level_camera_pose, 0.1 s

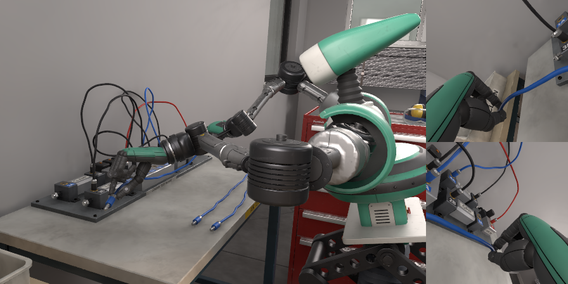R 19 305 1304, -3 83 56, -63 -45 63, 0, tips 15 39 125, 16 55 126, 6 44 64, -10 41 57, -22 41 52. L -202 300 806, -43 83 -36, 89 45 -2, 0, tips 15 -38 125, 16 -56 127, 7 -44 69, -10 -41 61, -22 -40 55. Base. Camera 413, 1 21 98, 100 -5 0
R505576576497583556437455563000t500500500i500500500m500500500r500500500l500500500 L450575452457583464589545498000t500500500i500500500m500500500r500500500l500500500 B500500500

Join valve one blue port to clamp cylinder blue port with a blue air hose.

R504573574491584553449451570000t501517493i504480493m500501499r499501499l500501499 L450572450455584471586550512000t501492498i502512496l500500501
